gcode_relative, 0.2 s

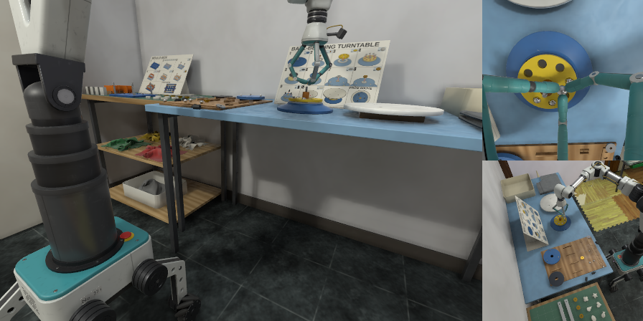R 582 -449 852, 0 1 -100, -85 53 1, 11, tips 0 -12 166, 10 5 167, -10 6 167. Base. Camera -245 -678 879, 81 49 -33, 52 -85 2

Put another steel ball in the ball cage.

G91 G1 X0.6 Y-5.8 Z-0.1 A0.0 B0.0 C0.0 S0.0
